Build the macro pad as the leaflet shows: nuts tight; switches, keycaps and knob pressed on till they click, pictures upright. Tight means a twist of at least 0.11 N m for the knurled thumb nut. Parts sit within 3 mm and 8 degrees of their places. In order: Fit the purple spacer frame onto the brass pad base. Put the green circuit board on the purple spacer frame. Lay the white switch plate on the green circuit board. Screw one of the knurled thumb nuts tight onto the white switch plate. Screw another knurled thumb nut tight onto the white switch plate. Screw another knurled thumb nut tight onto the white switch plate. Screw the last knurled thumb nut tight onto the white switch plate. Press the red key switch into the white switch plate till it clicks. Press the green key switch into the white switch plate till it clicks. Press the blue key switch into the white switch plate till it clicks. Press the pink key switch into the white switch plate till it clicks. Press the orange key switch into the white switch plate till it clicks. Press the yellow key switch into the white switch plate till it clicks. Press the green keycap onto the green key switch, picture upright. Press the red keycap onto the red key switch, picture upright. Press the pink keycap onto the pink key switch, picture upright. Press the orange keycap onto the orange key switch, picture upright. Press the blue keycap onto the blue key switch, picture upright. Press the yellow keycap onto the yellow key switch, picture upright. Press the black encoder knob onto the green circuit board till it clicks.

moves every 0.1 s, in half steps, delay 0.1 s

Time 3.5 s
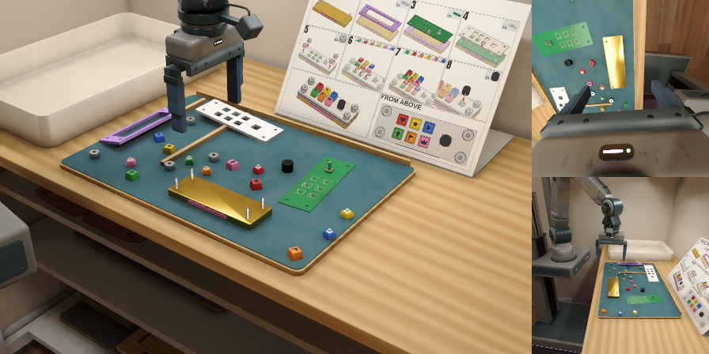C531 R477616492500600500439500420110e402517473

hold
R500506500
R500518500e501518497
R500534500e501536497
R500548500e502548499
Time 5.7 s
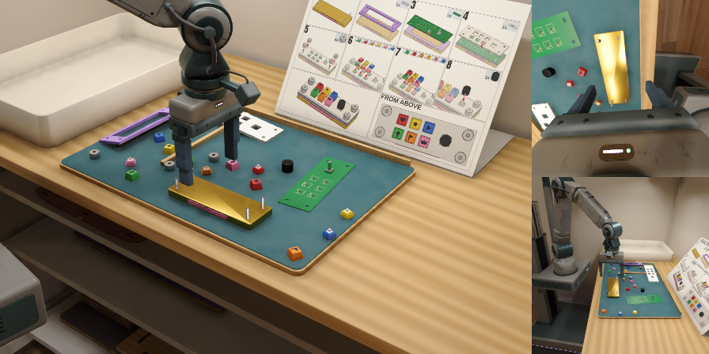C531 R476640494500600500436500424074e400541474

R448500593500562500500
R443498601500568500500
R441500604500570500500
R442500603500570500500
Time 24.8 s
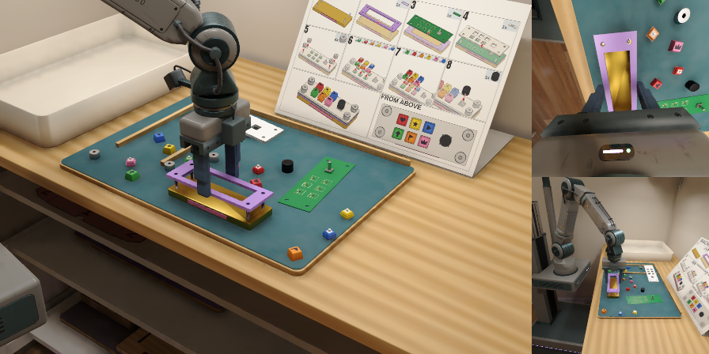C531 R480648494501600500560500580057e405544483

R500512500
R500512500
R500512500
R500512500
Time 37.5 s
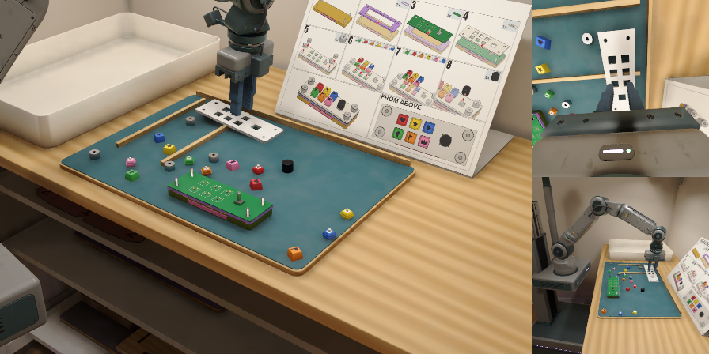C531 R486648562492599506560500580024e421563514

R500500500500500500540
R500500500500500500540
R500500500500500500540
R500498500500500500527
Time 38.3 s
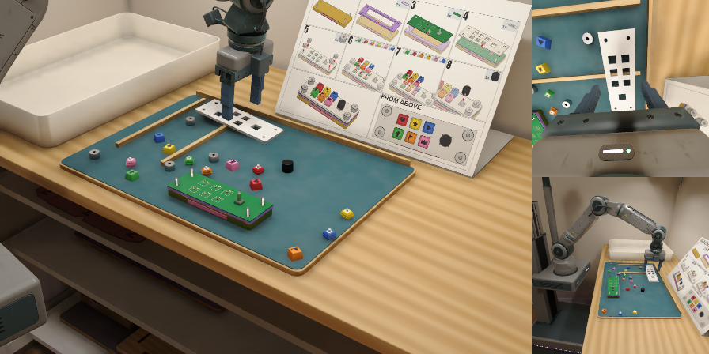C531 R486648562492600506560500580074e421563514

R500526500
R500530500
R500522500
R500514500
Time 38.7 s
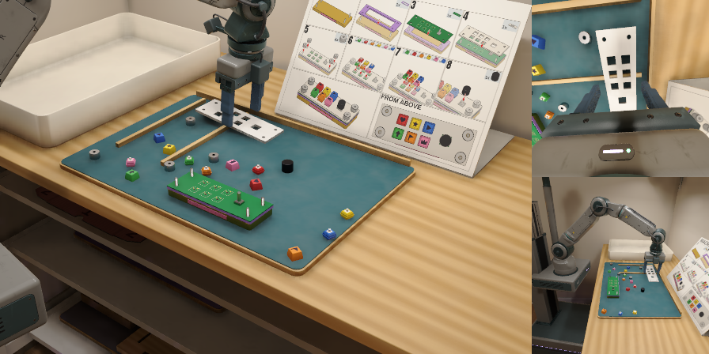C531 R486652562492600506560500580074e422564514

R500510500
hold
R500502500
hold
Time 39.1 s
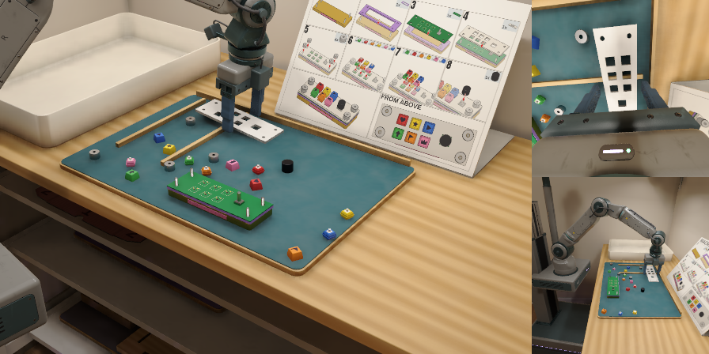C531 R486655563492600506560500580074e422564515

hold
R500500500500500500480
hold
hold
hold
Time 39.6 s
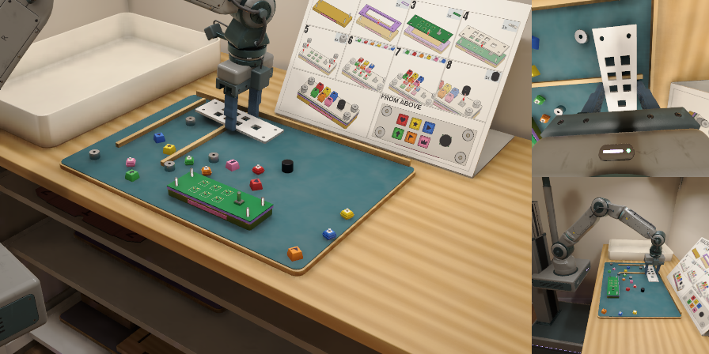C531 R486655563492600506560500580057e422564515

R501492497
R500478496500500500495
R499460475499500498500
R496446446
R494448415498500497500
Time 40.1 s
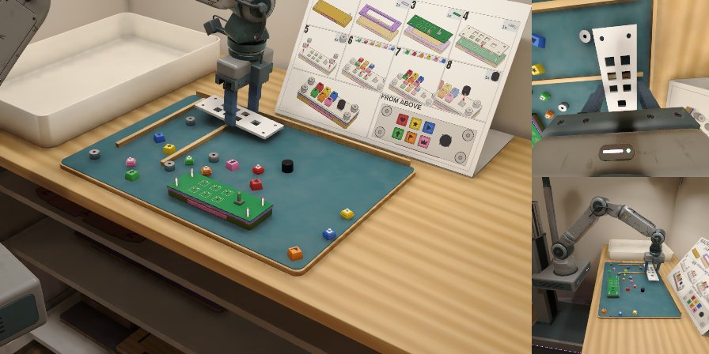C531 R486651561492600505560500580058e421562513

R492466391498500497500
R493484377498500497500
R492494372496500498500
R493498374495500496500
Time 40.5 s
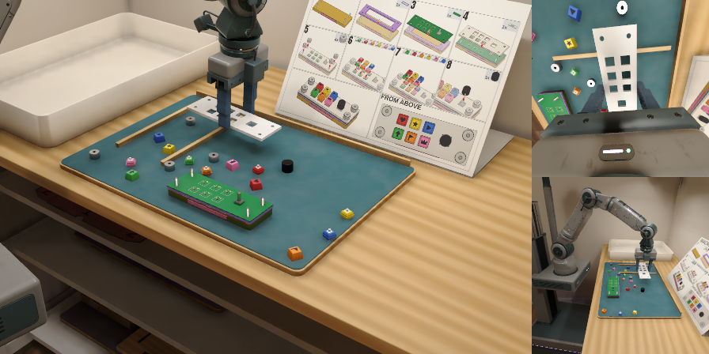C531 R485643540495600505560499580058e414553502

R492500375
R492498375498500497500
R491500378497500495500
R493500390
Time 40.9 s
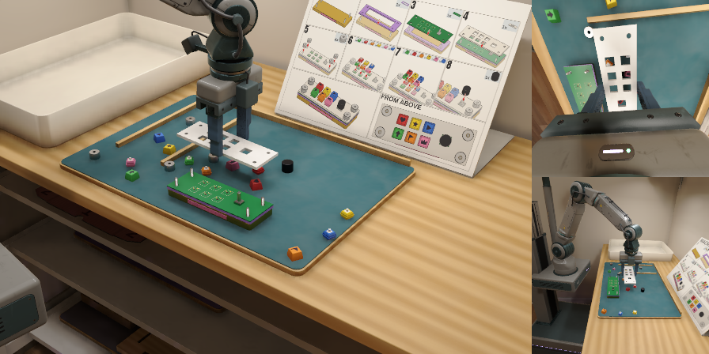C531 R483643515498600503560499580058e408547491

R495500408496500498500
R496504435
R498508464
R498510485
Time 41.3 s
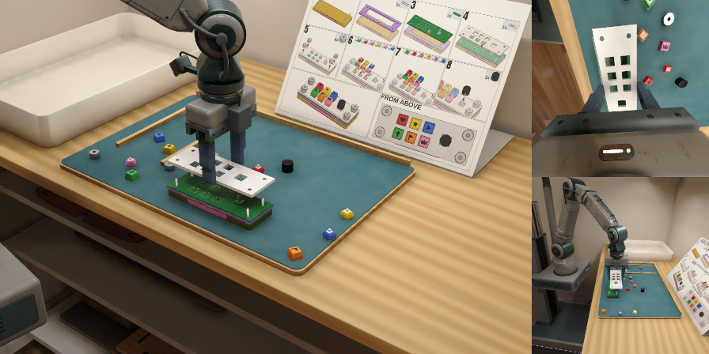C531 R481644496500600501560499580058e405544485

R500508493
hold
hold
R500500500
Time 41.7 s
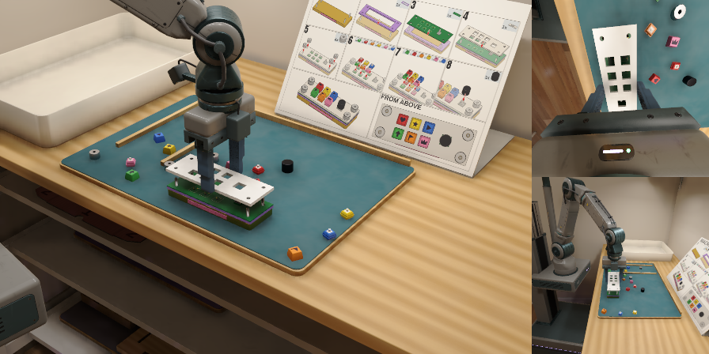C531 R481645493500600500560500580058e405544484

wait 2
R500502500
R497506499
R497508499499500498500
R500510500
R500510500
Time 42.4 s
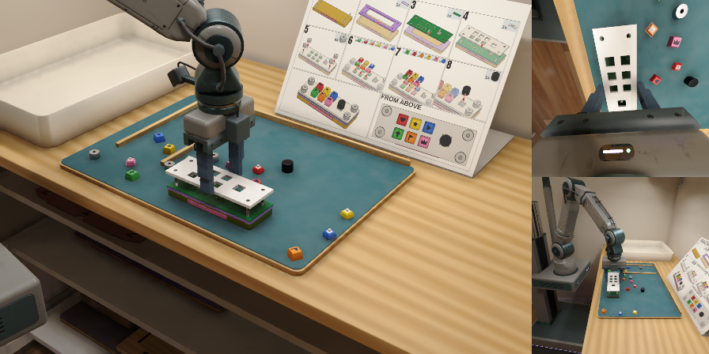C531 R481646493500600500560500580058e405544485

R500512500
R500512500
R500512500
R500512500
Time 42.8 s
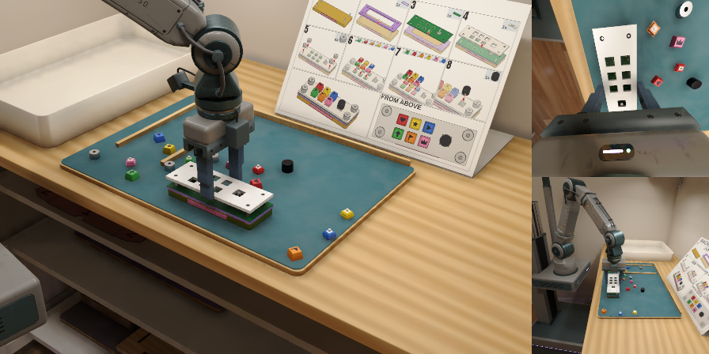C531 R481649493501600500560500580058e406544485

R500510500
R500512500
R500512500
R499510498
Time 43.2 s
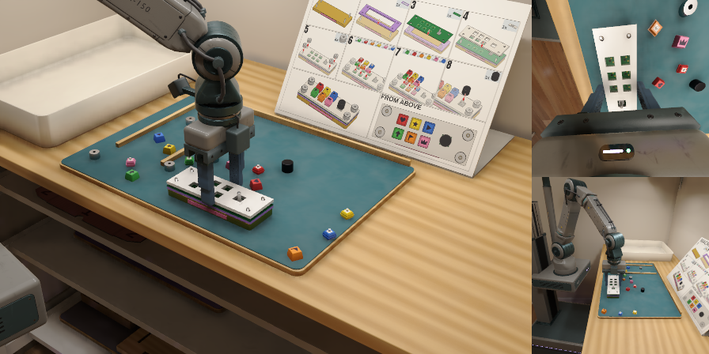C531 R481651493501600500560500580058e407545486

R500500500
hold
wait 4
R500500500500500500516
hold
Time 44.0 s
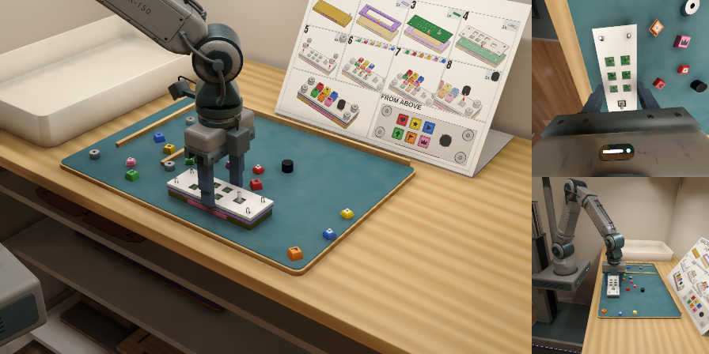C531 R481652493501600500560500580058e408545486

hold
hold
R500498500
R498488501500498500500
R495476503500490500500
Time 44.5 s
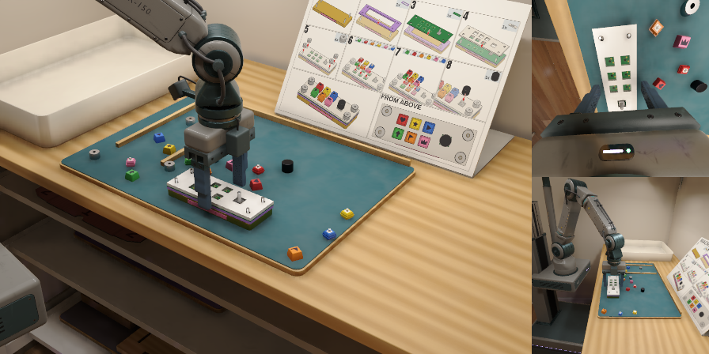C531 R481652493501600500560500580074e408545486

R486478515500460500500
R477490528501426502500
R468500537501402502500
R464500542500394500500
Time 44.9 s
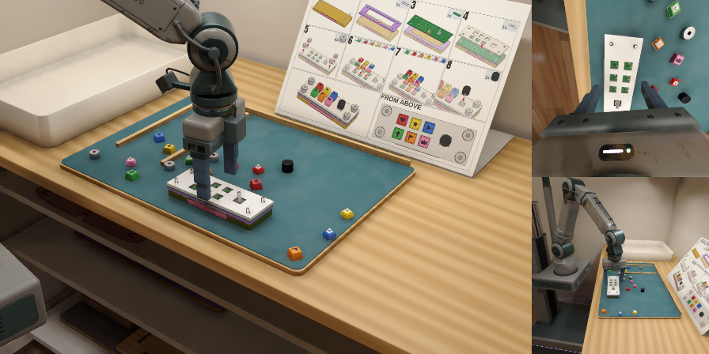C531 R479648496500600500537500593074e405544484

R463498543500390500500
R463500543500388500500
R466500541501388502500
R464500542501390502500
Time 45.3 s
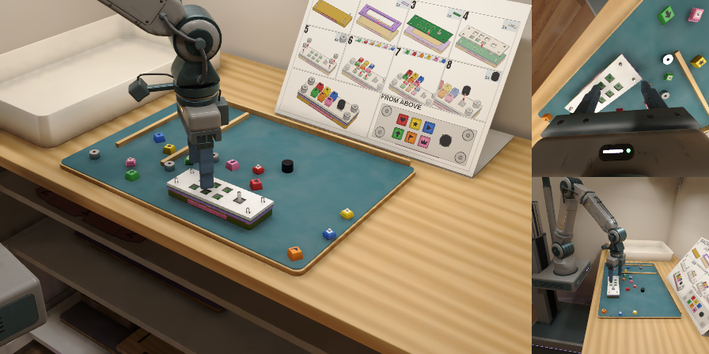C531 R471648505501600500462500592074e401542483

R464500542500390500500
R464500542500388500500
R464500542501390502500
R466500541501394502500
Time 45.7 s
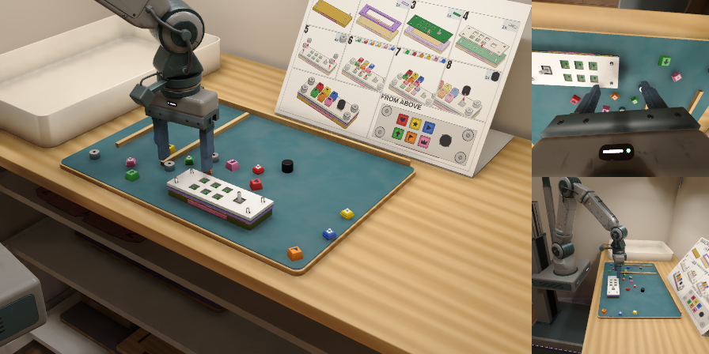C531 R464648513501600500408501539074e398541483

R469502534501408502500
R473504530500424500500
R483512519500448500500
R491514512502468499500
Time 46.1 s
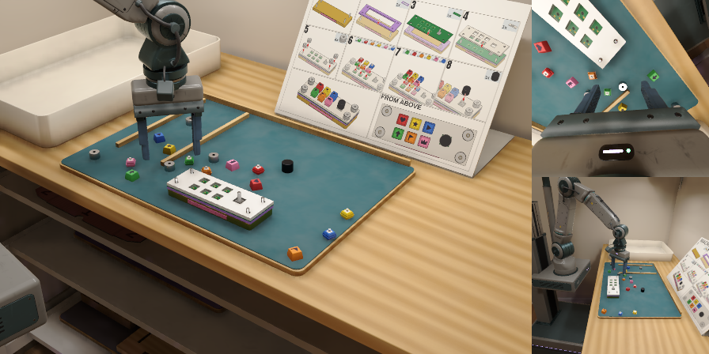C531 R458649521500600500403500474074e396541483

R496512505
R498506501500496500500
hold
hold
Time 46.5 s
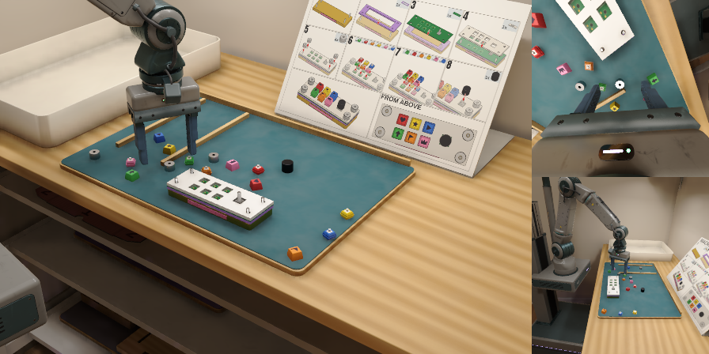C531 R457651522501600500408501460074e397541483

R500498500500500500460
R500498500500500500460
R500500500500500500471
hold
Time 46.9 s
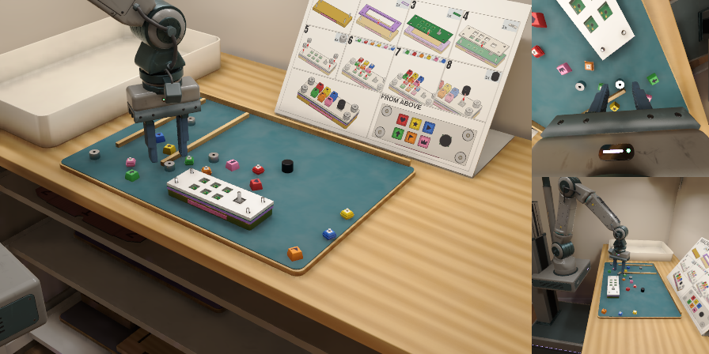C531 R457651522501600500408500460033e397541483

R500502500
R500510500
R502522499501502502500
R502524499
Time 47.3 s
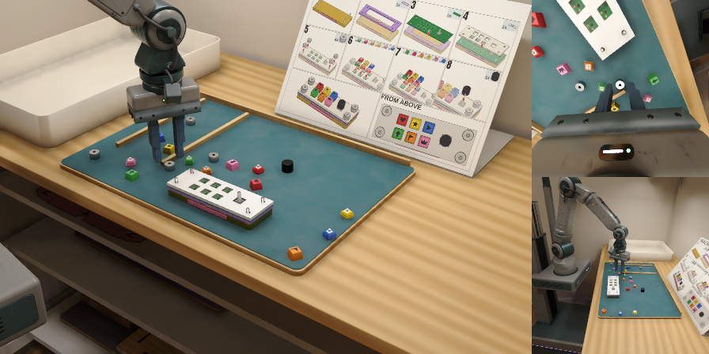C531 R457652522501600500408500460027e397541484

R502518499
R500512500
R501510502
hold
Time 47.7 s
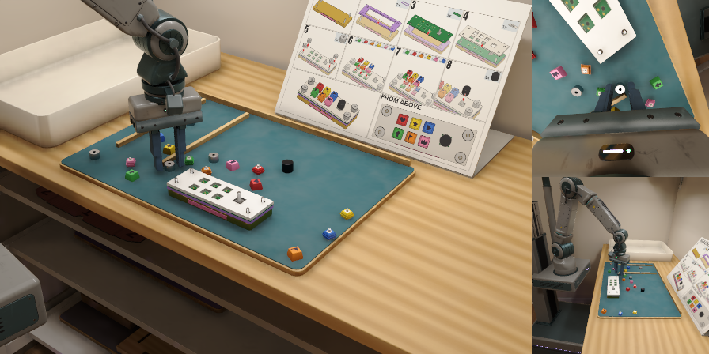C531 R457656522500600500408500461027e400542485

hold
hold
R500500500500500500487
hold
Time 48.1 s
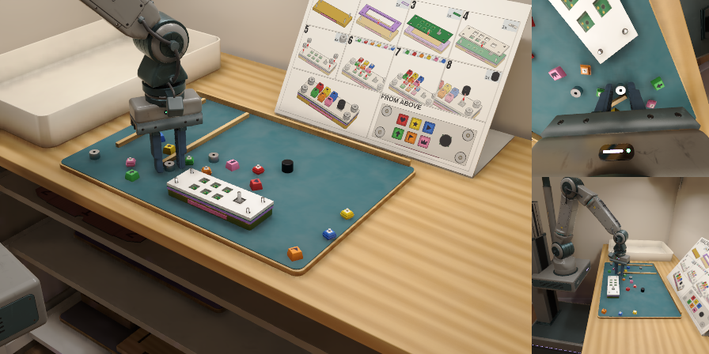C531 R457656522500600500408500461027e401542485

hold
hold
R499492498500498500500
R501474497500494500496
R508454490500474500500
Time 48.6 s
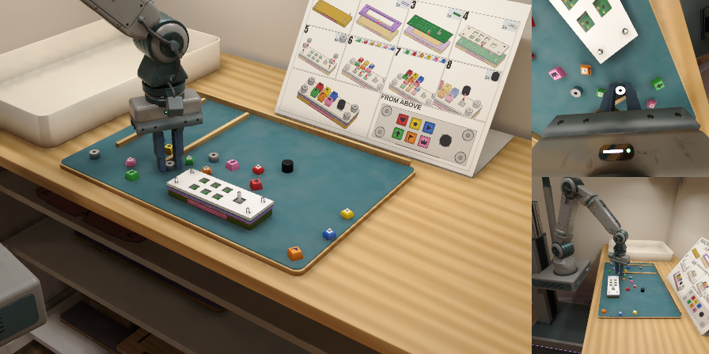C531 R457656522500600500408500461017e400542485

R522436478500440500500
R530438464500410500500
R535460456502392499500
R535484456502392499500
